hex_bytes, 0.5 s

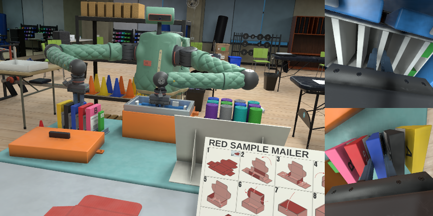R -442 435 1528, 0 100 0, -95 0 31, 28. L 4 482 1534, -1 100 0, -98 0 22, 11. Camera 586, 1 27 96, 100 -5 0

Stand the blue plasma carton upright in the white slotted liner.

807801683800800800FF080380C7CE8067FC801C25
